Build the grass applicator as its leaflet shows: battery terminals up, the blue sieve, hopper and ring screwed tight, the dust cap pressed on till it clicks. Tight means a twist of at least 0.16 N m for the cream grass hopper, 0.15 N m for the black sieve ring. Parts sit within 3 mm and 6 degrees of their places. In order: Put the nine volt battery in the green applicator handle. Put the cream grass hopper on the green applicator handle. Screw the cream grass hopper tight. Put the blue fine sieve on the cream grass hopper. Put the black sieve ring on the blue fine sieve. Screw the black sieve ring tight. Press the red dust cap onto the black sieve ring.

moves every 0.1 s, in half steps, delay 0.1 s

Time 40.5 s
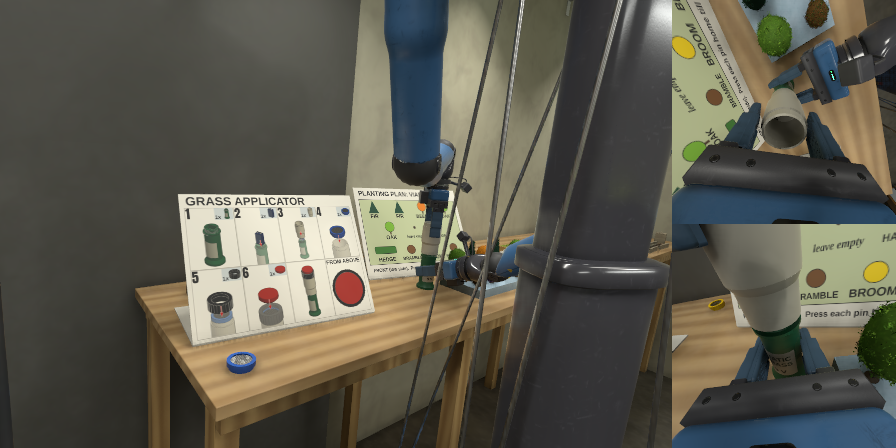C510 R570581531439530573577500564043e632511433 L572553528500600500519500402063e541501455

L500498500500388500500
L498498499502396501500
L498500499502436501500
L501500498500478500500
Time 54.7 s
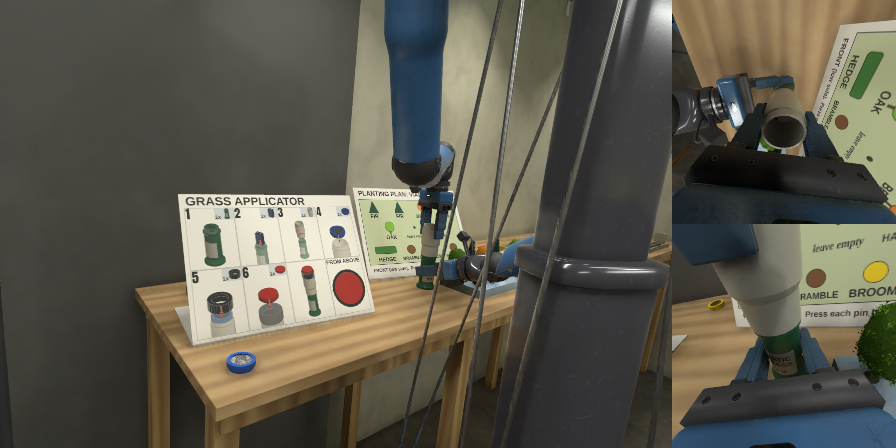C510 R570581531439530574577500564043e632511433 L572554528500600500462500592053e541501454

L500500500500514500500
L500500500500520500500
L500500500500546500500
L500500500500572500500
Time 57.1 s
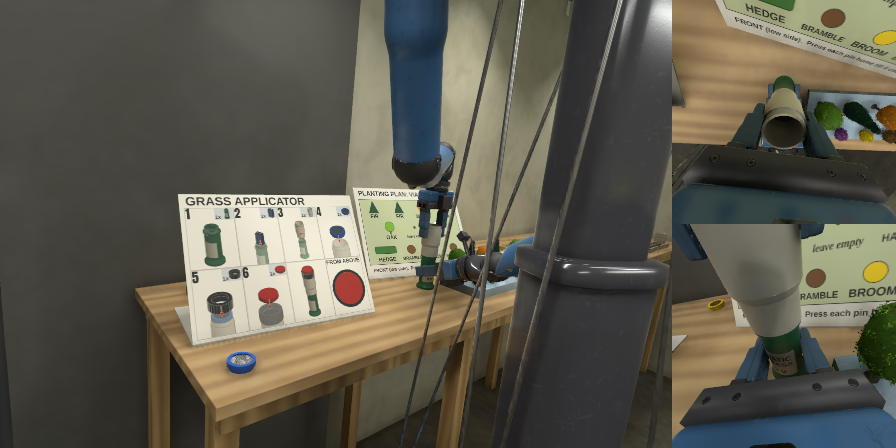C510 R570581531440531574577500563043e632511433 L572554528500600500590500544053e541501455

L500500500500532500500
L500500500500532500500
L500500500500534500500
L500500500500534500500
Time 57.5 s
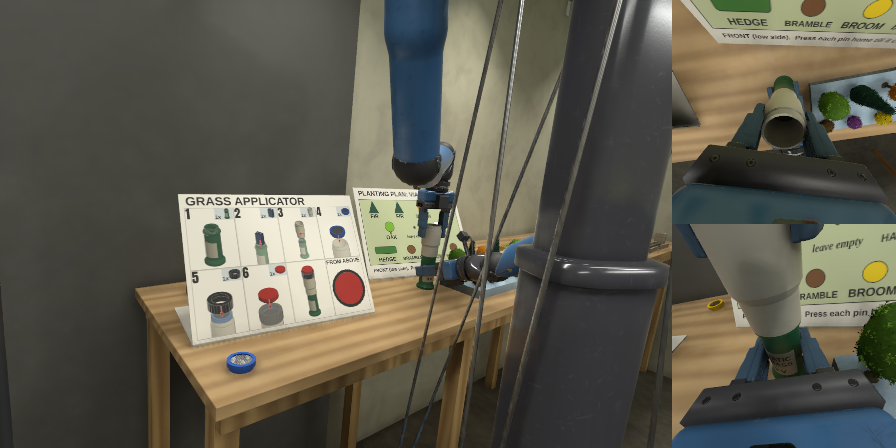C510 R570581531440531574578500563043e632511433 L572554528500600500598500522053e541501455

L499500497500534500500
L499500497500534500500
L499500497499534502500
L499500497499532502500
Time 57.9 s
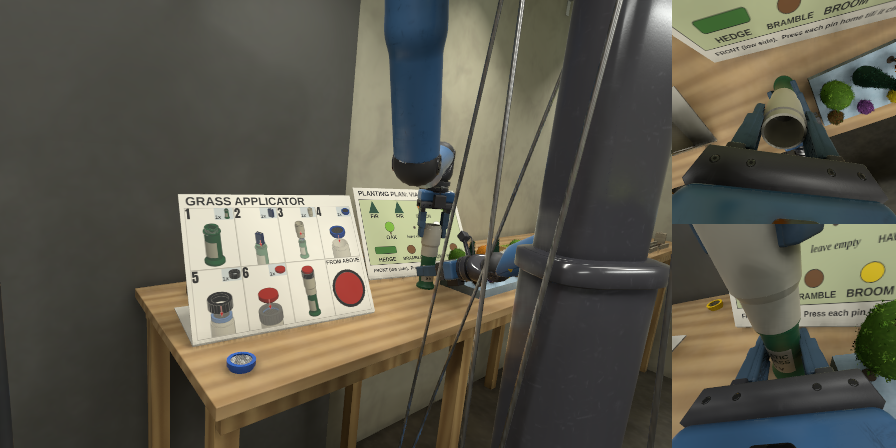C510 R570580531440531574578499563041e632511432 L572554528500600501600500499053e541501454

L499502497499522502500
L499502497497512501500
hold
R494502499500496500490
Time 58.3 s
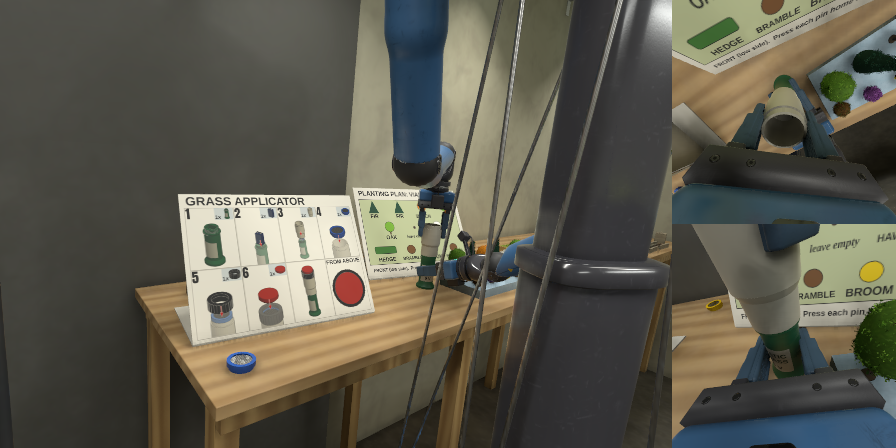C510 R570580531441531574578500562041e632511432 L572554528500600500599500487052e541501455

L499502497500502500514
L501502498500502500511
hold
L500502500
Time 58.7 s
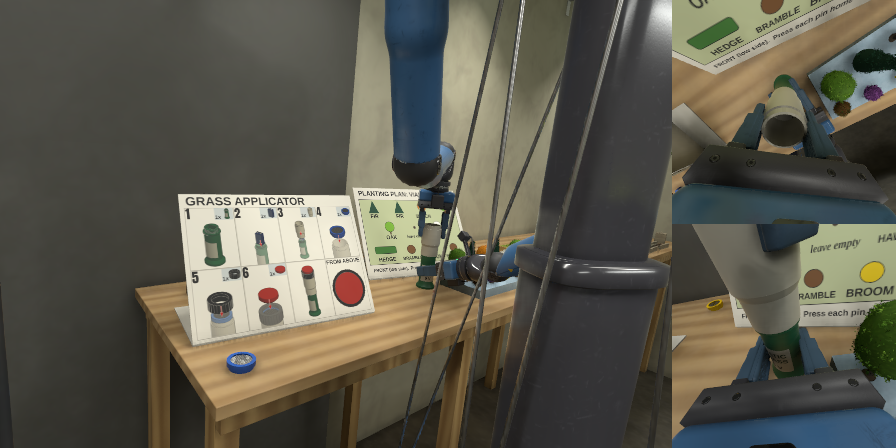C510 R570580531440531574578500563041e632511433 L572554528500600500599501487052e541501454

hold
hold
L499498502500498500500
L498498499500478500500
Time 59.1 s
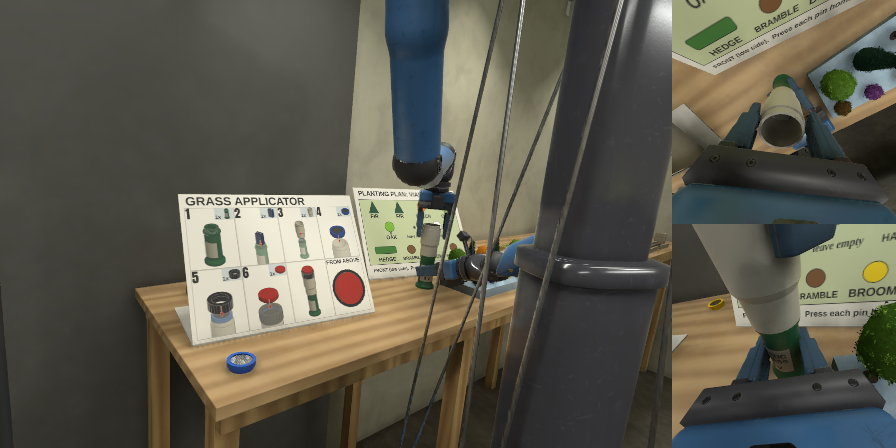C510 R570580531440531573577500564041e632511433 L572555528499600500599501486063e541501454

L498498499500454500500
L500500500500428500500
L499500502500406500500
L499500502500398500500
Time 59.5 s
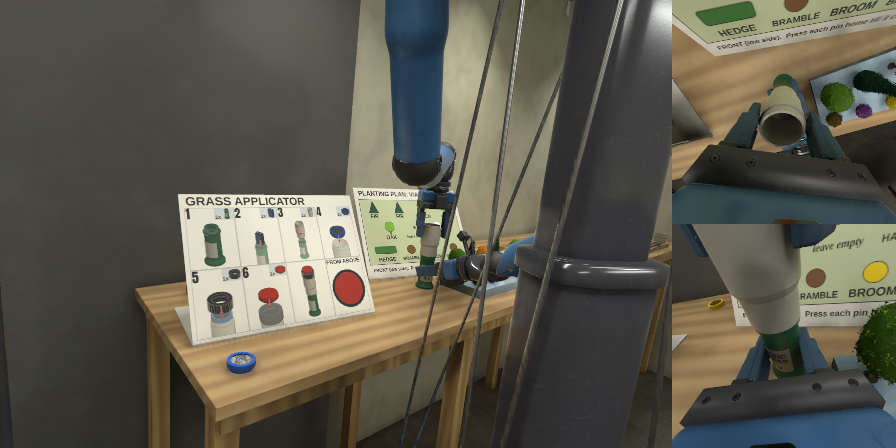C510 R570580531440531573577500564041e632511433 L572555527499600500596501529063e541501455

L500500500501396498500
L500500500501396498500
L498500499500396500500
L497498501500394500500
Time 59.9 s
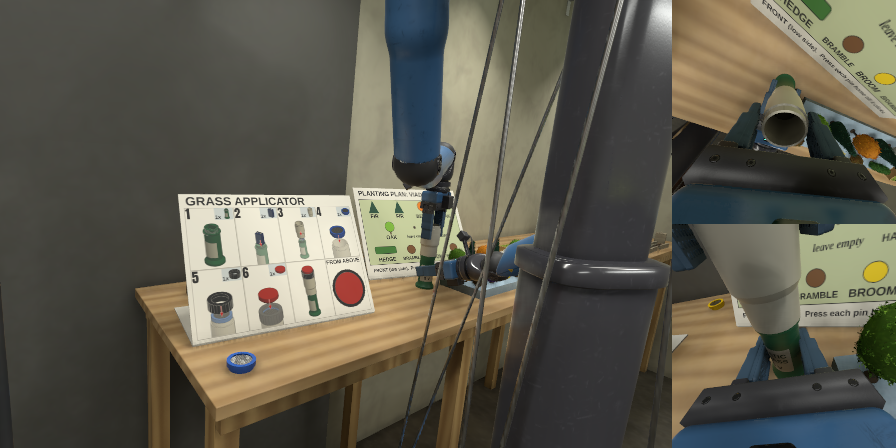C510 R570580531440531573577500564041e632511433 L572555528500600500547500588063e541501454

L499500502500396500500
L500500500500396500500
L500500500501402498460
L498500499501440498460
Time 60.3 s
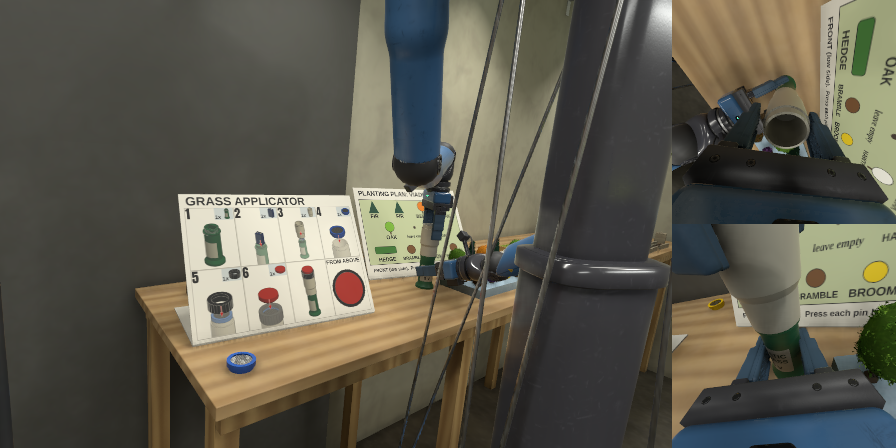C510 R570580531440531573577500564041e632511433 L573554528500600500470500595063e541502454

L497500501500480500460
hold
L500500500498500499460
L502500497498500499490
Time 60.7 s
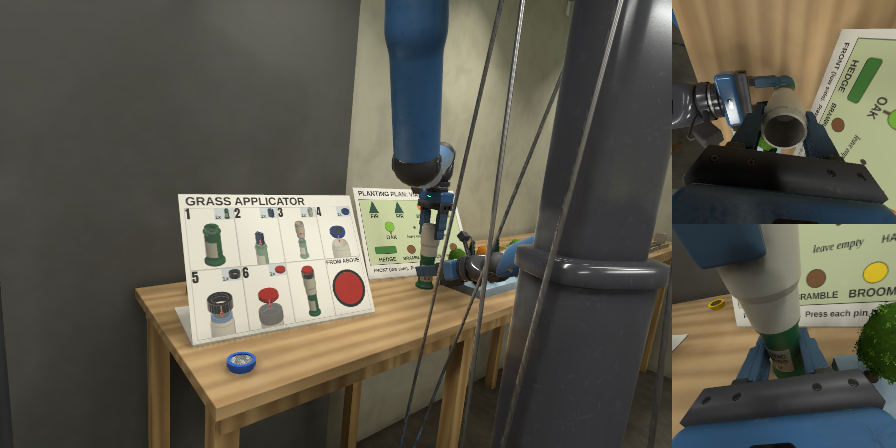C510 R570580531439530573577500564041e632511433 L572555528500600501453499588053e541501454

L502500497500502500490
L502500497498512499490
L501500498498520499500
L499500497498518499500
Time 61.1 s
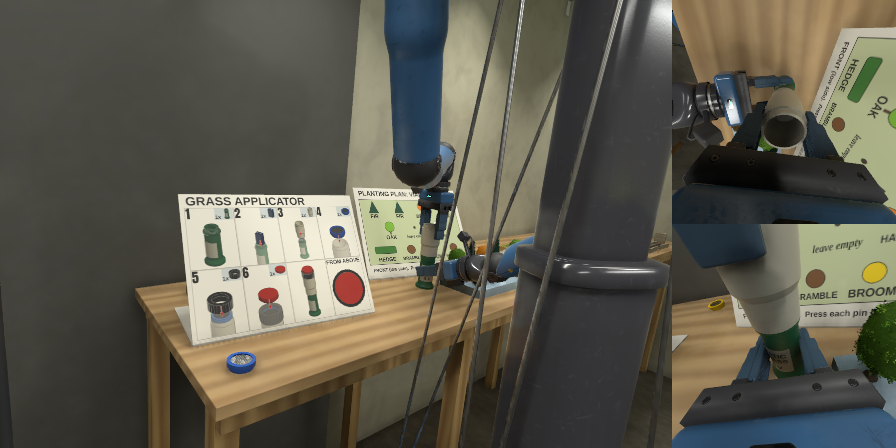C510 R570580531441531574578499563041e633511432 L572554528500600501456499590053e541501454

hold
hold
hold
hold
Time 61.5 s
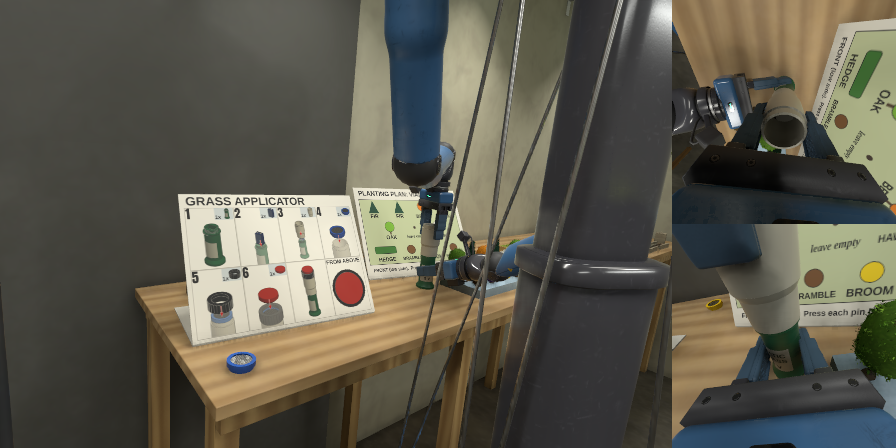C510 R570580531441531574578499562041e633511432 L572554528500600501460499591053e541502454

L501500498498520499500
L501500498498534499500
L501500498498538499500
L501502498500538500500
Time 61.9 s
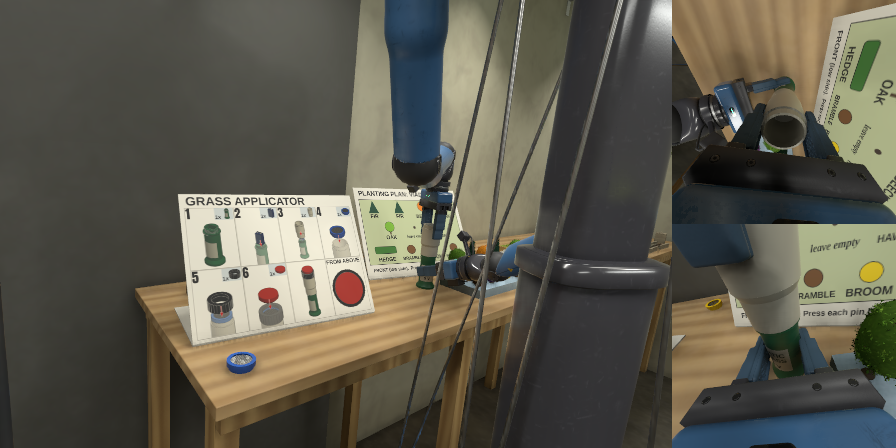C510 R570580531441531574578500562041e633511432 L572554528499600501478499598052e541501454

L502502497498536499500
L499502497498538499500
L498502496498540499500
L499502497498538499500
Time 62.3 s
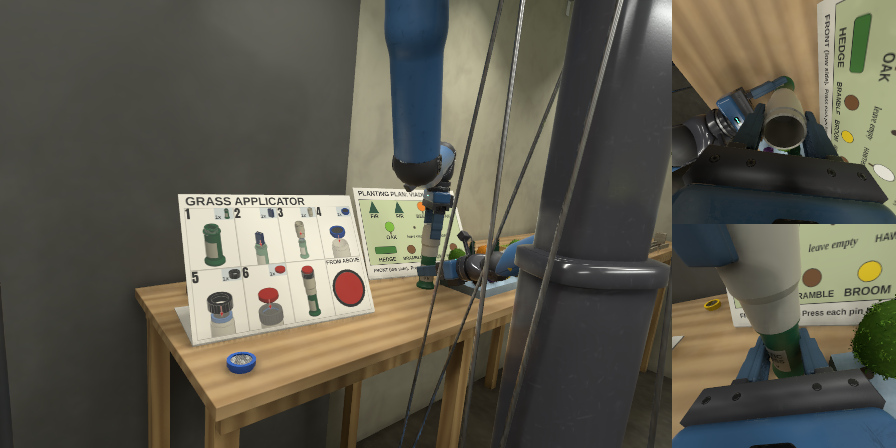C510 R570581531442531575579499562042e633511432 L572554528500600501498499600052e541502454

L499502497497530501500
L500502496497522501500
L500502496498518499500
L500502496498518499500
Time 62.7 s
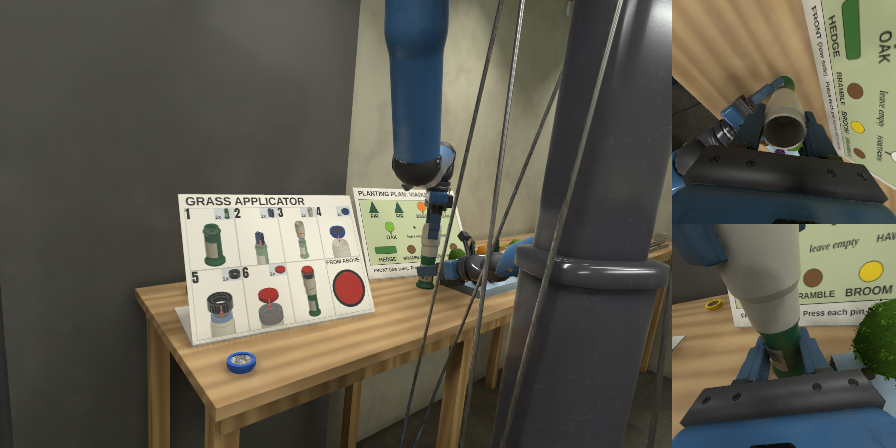C510 R571580531441531575578499562041e633511432 L572554528500600501511499599052e541502454

L499502497497518501500
L499502497497518501500
hold
hold
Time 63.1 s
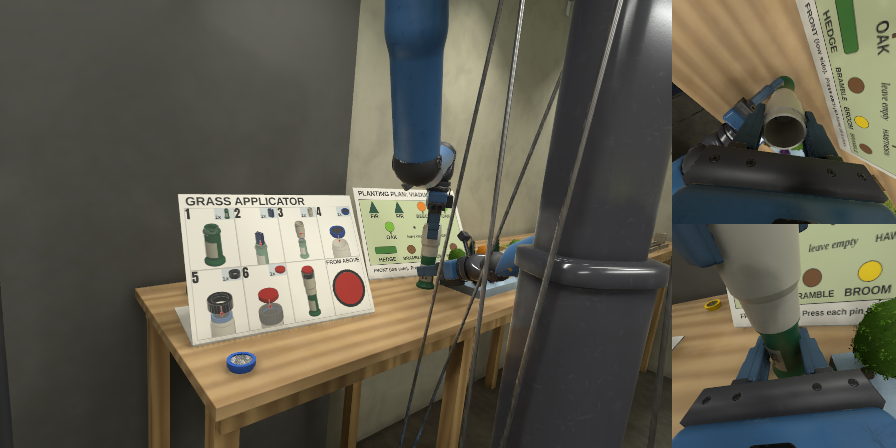C510 R571581531442531575579500562041e633511432 L572554528500600501518499598052e541501454

L499502495497522501500
L499502495497534501500
L498502496497540501500
L499502497497540501500
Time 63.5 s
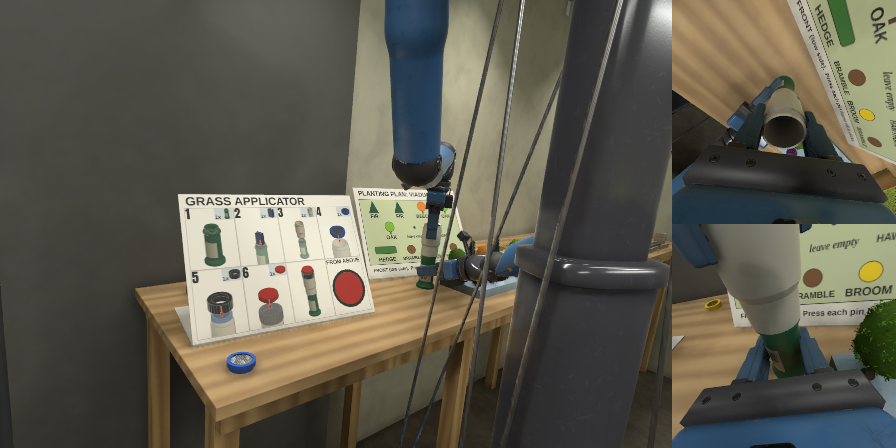C510 R570581531441531575578499562041e633511432 L572554528500600501534499594052e541502454

L499502497497538501500
L500502496497538501500
L500502496497538501500
L498502496497540501500
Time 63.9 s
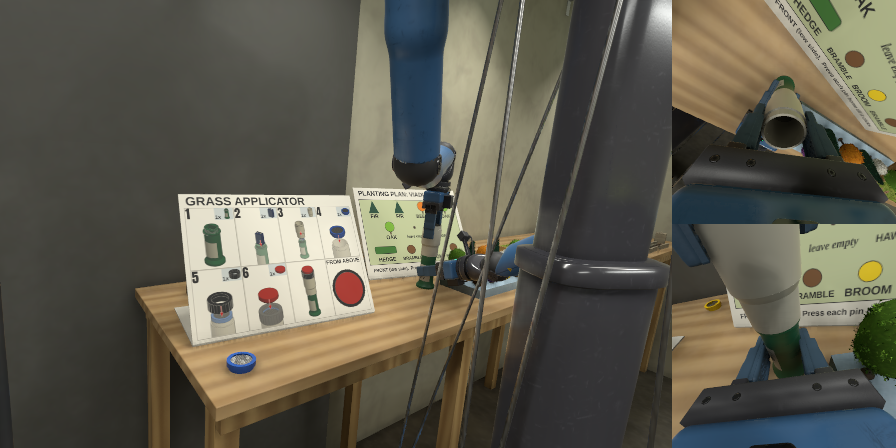C510 R570581531441531575579500562042e633511432 L572554528500600501557499582052e541501454

L498504496497540501500
L499504497497536501500
L499502497499524502500
hold
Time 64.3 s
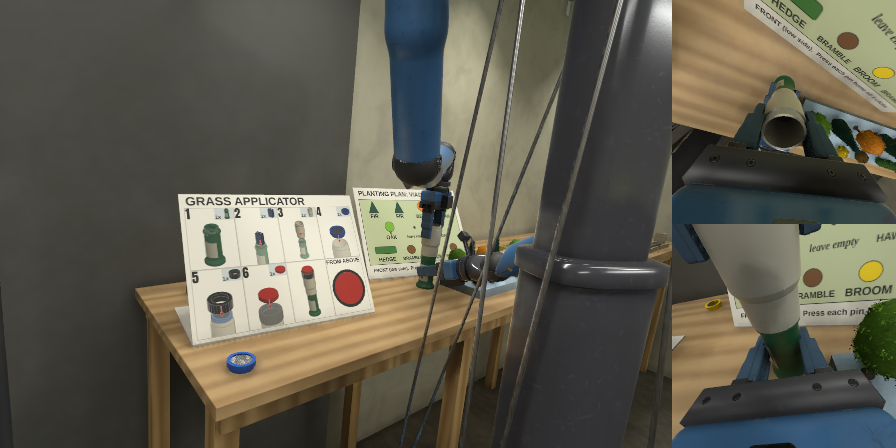C510 R571581531441531575579500562041e633511432 L572554528499600501570500571052e541501454

hold
L498504496497522501500
L498504496497534501500
L498504496499538502500
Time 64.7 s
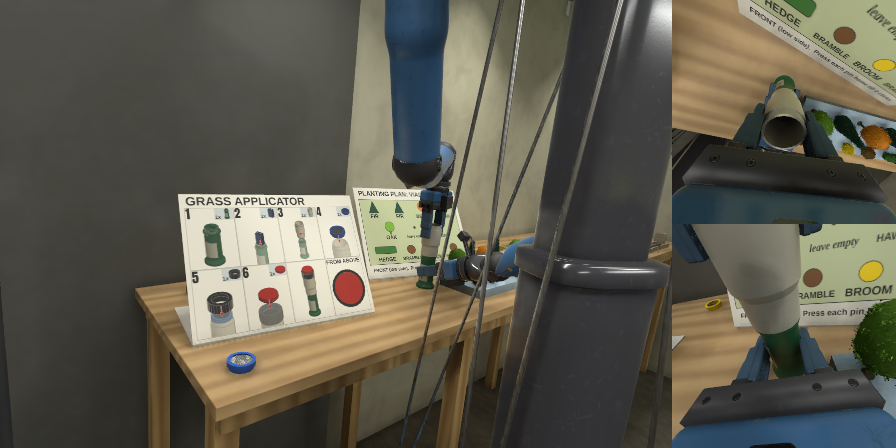C510 R571581531442531575579499562042e633511432 L572554528500600501577499564052e541501454

L498504496499538502500
L499504497499530502500
L499504497497520501500
L499504497497518501500
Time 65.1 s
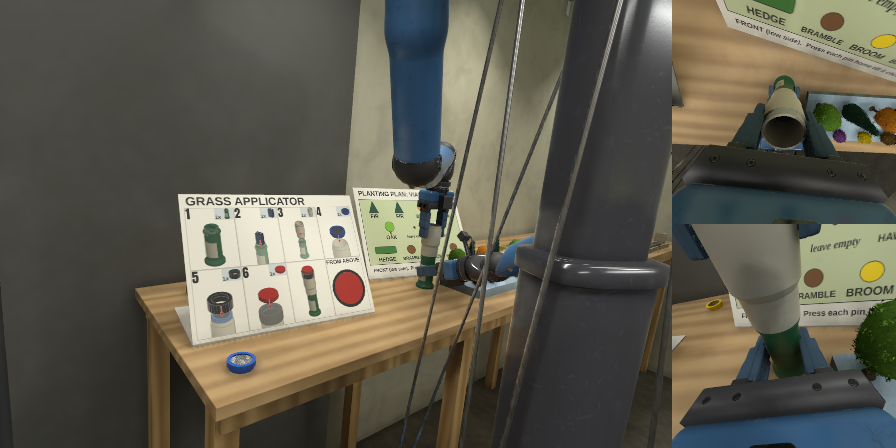C510 R570581531441531575578500562041e632511432 L572554528499600501587500549052e541501454

L499504497497518501500
L498504496497518501500
L498504496499518502500
L498504496499526502500
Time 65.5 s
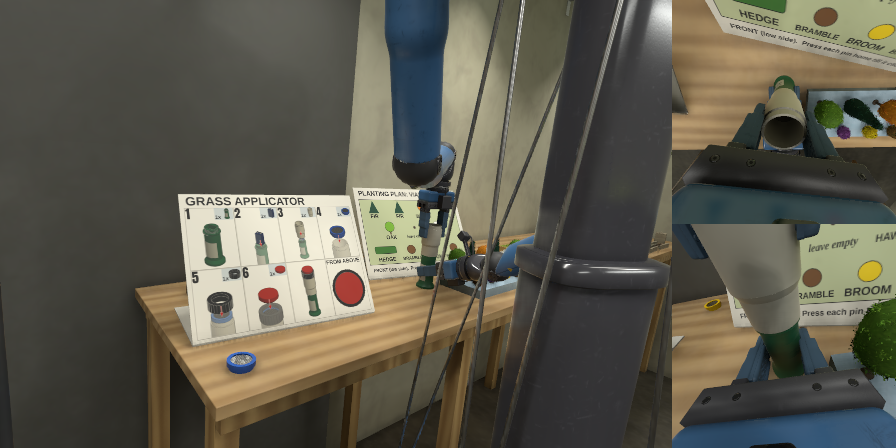C510 R571581531442531575579499562041e633511432 L573554528500600501591500542052e541501454

L498504496498536503500
L498504496496540502500
L499504497497536501500
L499504497499524502500
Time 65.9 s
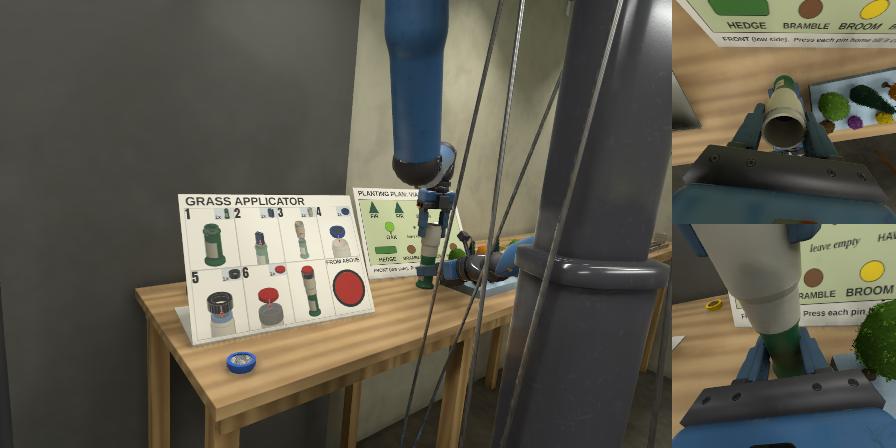C510 R570581531441531574578500562041e632511432 L572554528499600501598501521052e541501454

hold
hold
L498504496497518501500
L498504496497532501500
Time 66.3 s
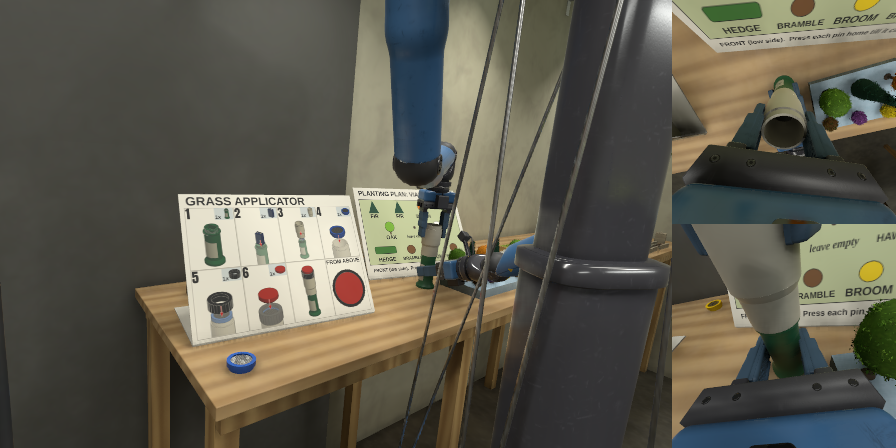C510 R571581531441531575578500562041e633511432 L573554528499600501599501515052e541501454

L498504496499536502500
L498504496499536502500
L499504497497528501500
L499504497497520501500
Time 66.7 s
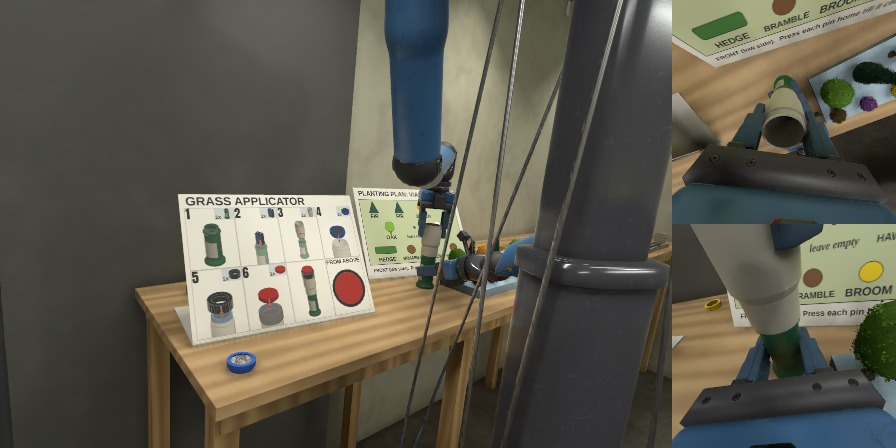C510 R570581531441531575579499562042e633511432 L572554528499600502600501496052e541501454

L498504496497518501500
L498504496499518502500
L498504496499516502500
L498504496497514501500
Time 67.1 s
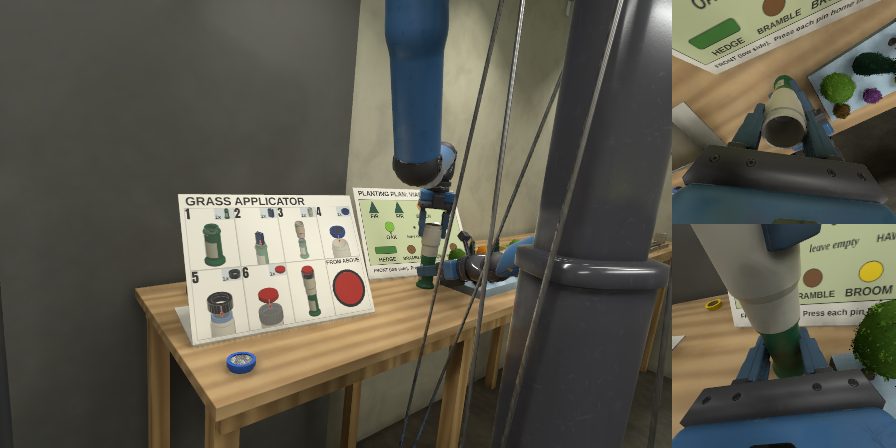C510 R571581531441531575578500562041e633511432 L573554528499600502599501487052e541502454

L498506496497512501500
hold
hold
L500500500500500500500
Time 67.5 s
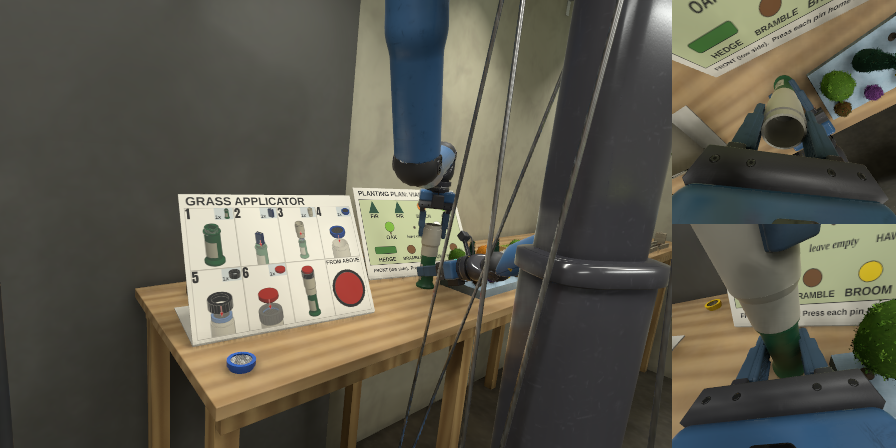C510 R571581531441531575578499562041e633511432 L572554528499600502599501485052e541502454

hold
hold
hold
L500500500500500500500
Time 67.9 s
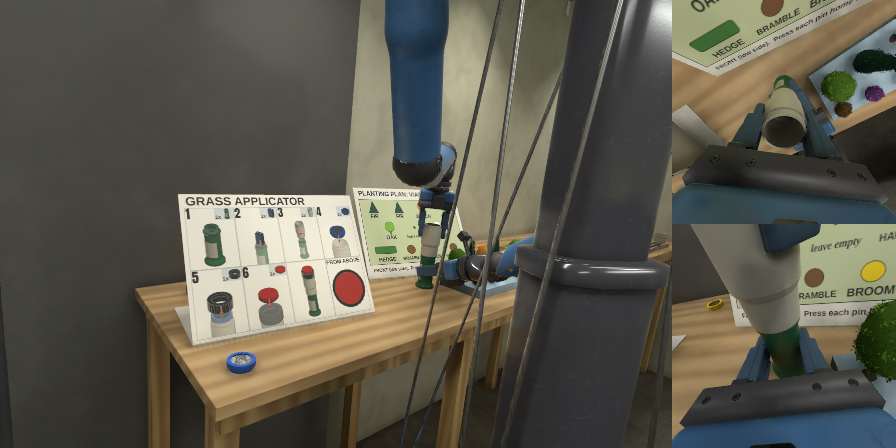C510 R570581531440531574578500563041e632511432 L572554528498600502599502486052e541501454

hold
hold
hold
L500500500500500500500
hold
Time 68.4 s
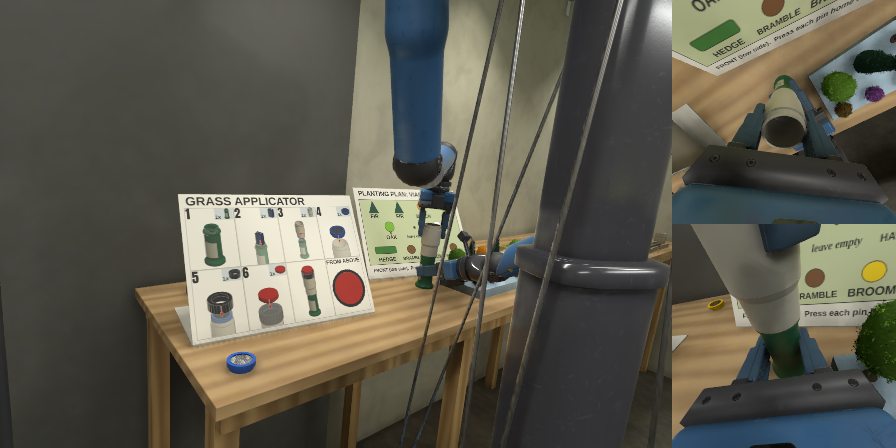C510 R570581531440531574577500563041e632511433 L572554528498600502599502487052e541502454

hold
hold
L500500500500500500514
L500500500500500500511
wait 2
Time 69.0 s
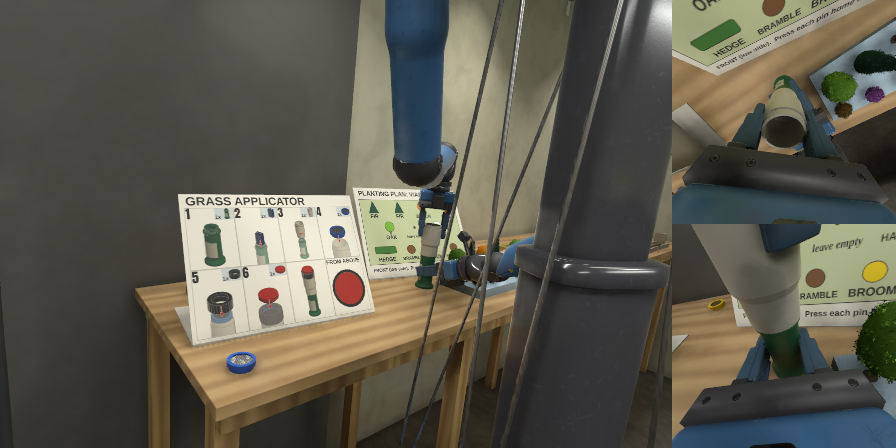C510 R570580531439531573577500564041e632511433 L572554528498600502599503487053e541502454

hold
hold
hold
L498502499498490499500
L498504499499466497500
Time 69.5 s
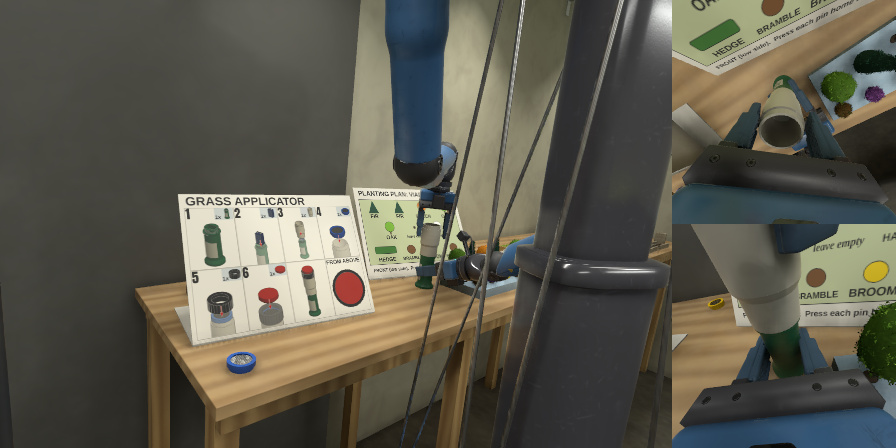C510 R570581531440531573577499564041e632511433 L572554528498600502599502488063e541501454

L498504499499432497500
L500502500499408497500
L500500500501398498500
L500500500501396498500
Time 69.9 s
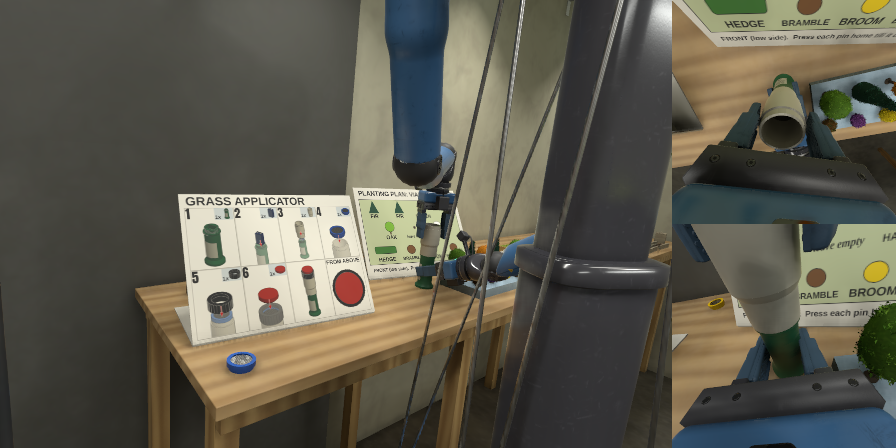C510 R570581531440531573577499564041e632511433 L573555528499600501591500542063e541501454

L500500500501396498500
L497498501501396498500
L497500501501396498500
L500500500501396498500
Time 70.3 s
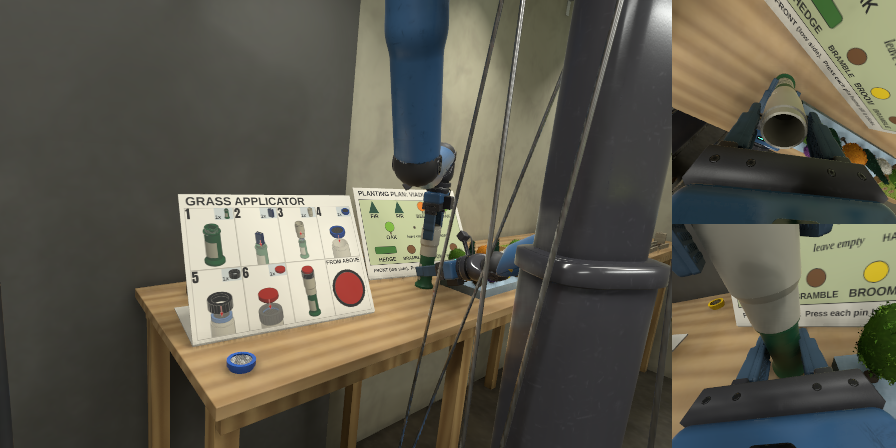C510 R570581531440531573577499564041e632511433 L572555528500600501533499594063e541502454

L500500500501396498500
L499500502501400498460
L499500502499434497460
L500500500501476498460
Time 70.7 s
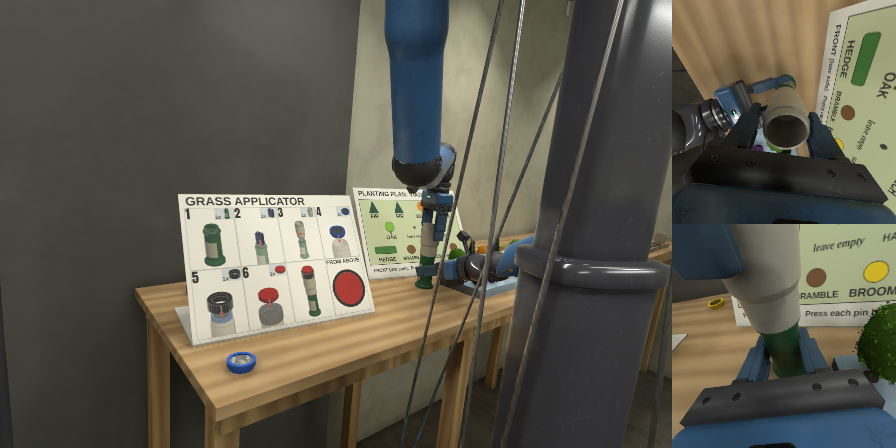C510 R570581531439531573577499564041e632511433 L573555528500600502460498592063e541502454

L498500499500496500460
L499500497500502500490
L498500499500512500490
L500500500499520502490
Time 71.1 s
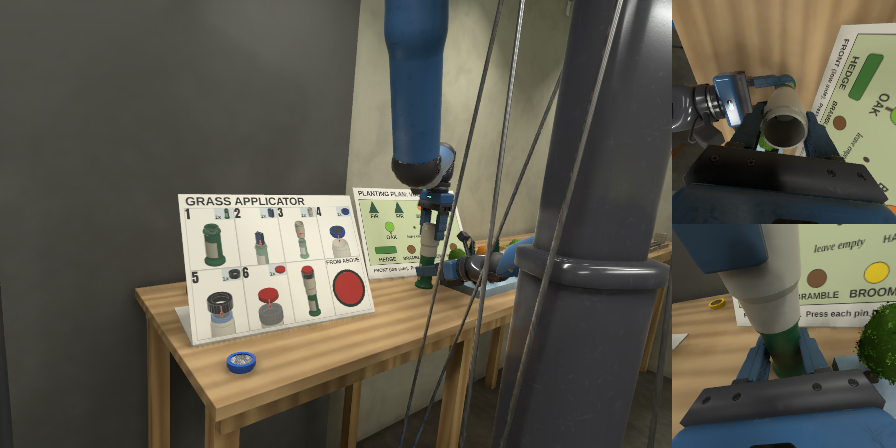C510 R570580531439530573577499564041e632511433 L572555528500600502457498590055e540502453

L500500500499516502500
hold
hold
hold
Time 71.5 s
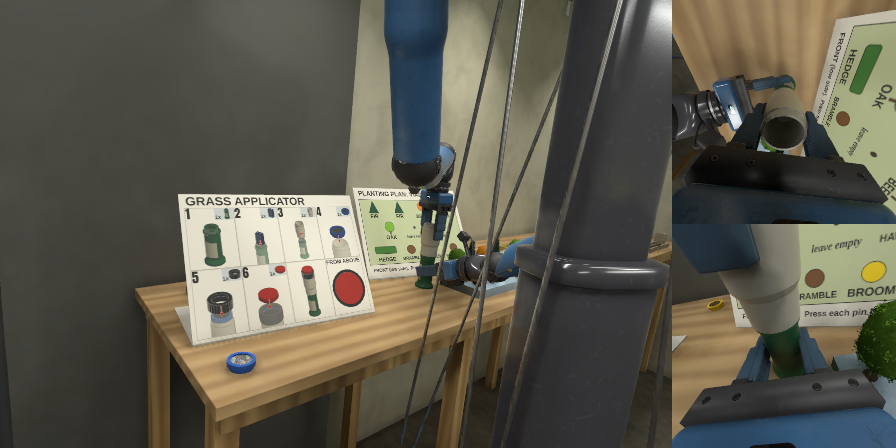C510 R570580531440530574578500563041e632511433 L572555528500600502464498593053e541502454

hold
L501500498500516500500
L501500498500530500500
L499500497499536502500
R500498500500500500500 L500500500500494500500
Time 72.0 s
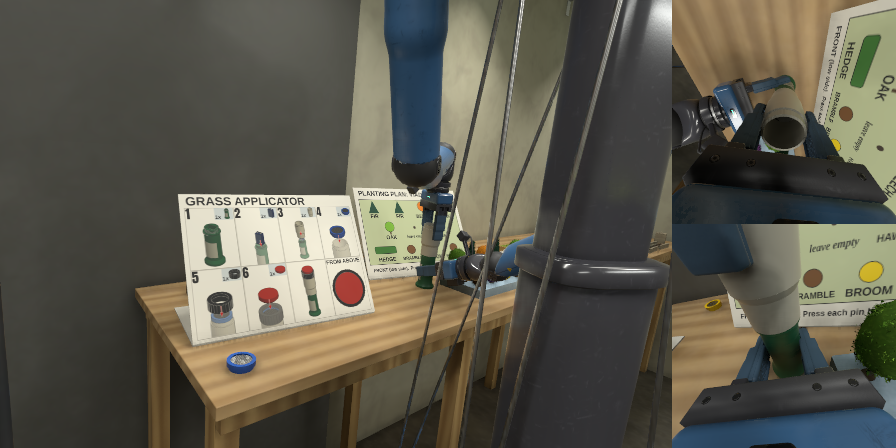C510 R570580531442532575579499562042e633511432 L573555528500600502477498597053e541502453

hold
R500498500
hold
hold
L500500500500506500500
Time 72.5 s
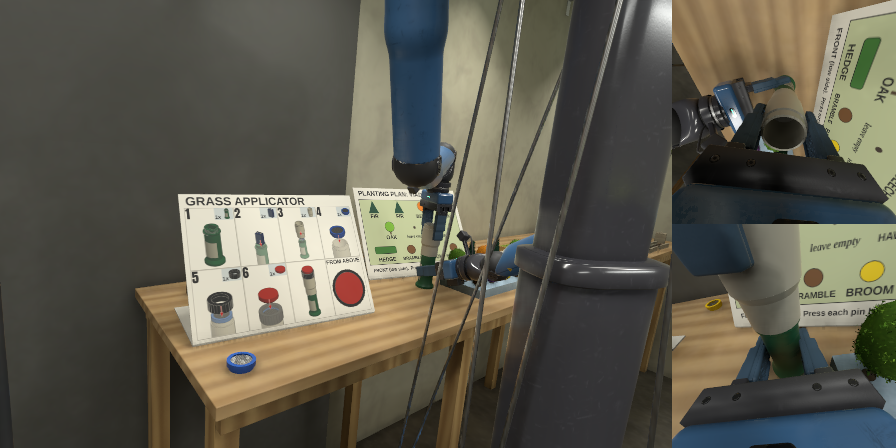C510 R570581531441532574578500562041e633511432 L573555528500600502470498595053e541502454

L500500500500512500500
R498498499502498501500 L500500500500518500500
L498500499500518500500
L500500500500512500500
